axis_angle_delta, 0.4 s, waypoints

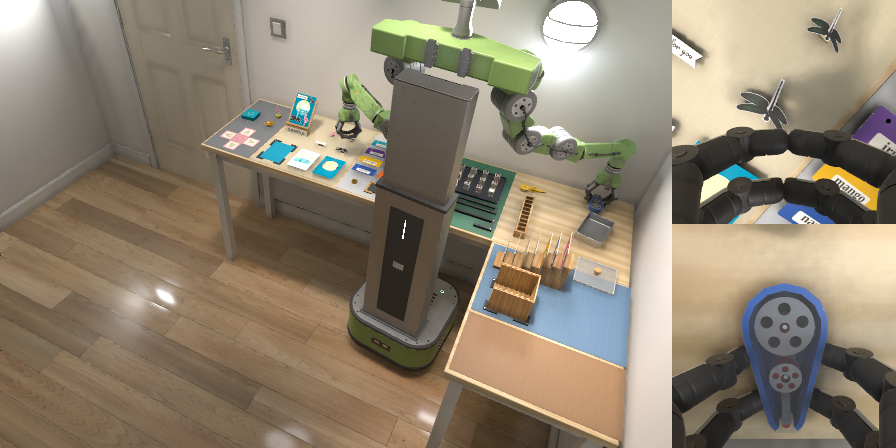R 471 -575 23, 0 0 -100, -14 99 0, 43, tips 18 -28 146, 18 31 146, -18 23 146, -18 -21 146. L 186 475 90, 0 0 -100, 67 -74 0, 0, tips 18 9 130, 18 -4 130, -18 -6 130, -18 7 130. Base. Camera -1463 -482 1301, 63 38 -68, 54 -84 3

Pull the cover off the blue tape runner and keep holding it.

right position: -3.2 -0.6 4.4; rotation: 0.00 0.00 -1.00 16.5; gripper: 2.8; thumb: 0.0 3.1 -1.4; index: 0.0 -4.6 -2.2; middle: 0.0 -4.4 -2.5; ring: 0.0 4.3 -2.6
left position: 0.0 0.0 -0.1; rotation: 0.02 -0.04 -1.00 41.9; gripper: 0.0; thumb: 0.0 -0.2 0.0; index: 0.0 0.3 -0.2; middle: 0.0 0.2 -0.1; ring: 0.0 -0.3 -0.1
